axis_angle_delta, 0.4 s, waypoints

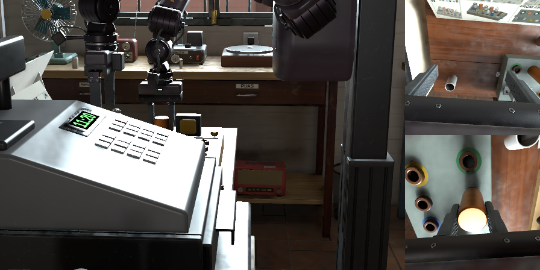R 433 -17 127, -1 0 -100, 100 -1 -1, 40. L 508 350 264, 0 0 -100, -2 -100 0, 110. Base. Camera 205 1701 561, 7 -96 -26, -100 -7 0

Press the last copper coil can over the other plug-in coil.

right position: 0.0 0.1 -0.9; rotation: 0.38 -0.35 -0.86 0.6; gripper: 2.6
left position: 0.0 0.0 0.0; rotation: 1.00 -0.09 0.03 0.1
base: 0.0 0.0 0.0
